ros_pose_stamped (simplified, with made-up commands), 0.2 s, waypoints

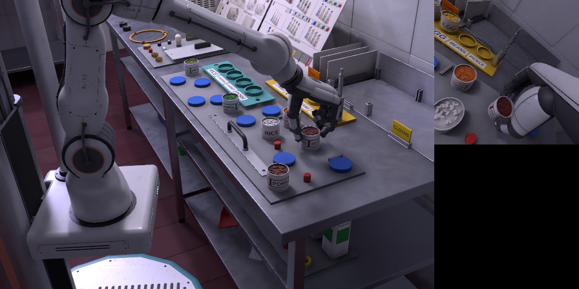R 613 136 57, 0 0 -100, 92 38 0, 47, tips 21 32 177, 34 99 179, 9 100 178, -14 57 93, -30 56 84. Camera 378 -976 722, -1 85 -53, 100 -2 -5
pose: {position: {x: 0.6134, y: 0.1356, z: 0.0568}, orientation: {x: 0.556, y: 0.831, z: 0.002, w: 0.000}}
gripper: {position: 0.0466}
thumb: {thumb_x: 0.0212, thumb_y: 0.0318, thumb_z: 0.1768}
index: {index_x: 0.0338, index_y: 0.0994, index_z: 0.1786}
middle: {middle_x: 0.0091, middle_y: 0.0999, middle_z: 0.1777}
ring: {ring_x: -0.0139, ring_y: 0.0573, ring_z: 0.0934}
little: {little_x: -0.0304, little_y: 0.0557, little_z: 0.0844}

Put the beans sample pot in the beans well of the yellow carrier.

pose: {position: {x: 0.6137, y: 0.1427, z: 0.0948}, orientation: {x: 0.551, y: 0.835, z: 0.000, w: -0.003}}
gripper: {position: 0.0290}
thumb: {thumb_x: 0.0232, thumb_y: 0.0498, thumb_z: 0.1728}
index: {index_x: 0.0331, index_y: 0.0878, index_z: 0.1753}
middle: {middle_x: 0.0088, middle_y: 0.0916, middle_z: 0.1752}
ring: {ring_x: -0.0137, ring_y: 0.0584, ring_z: 0.0839}
little: {little_x: -0.0297, little_y: 0.0581, little_z: 0.0762}
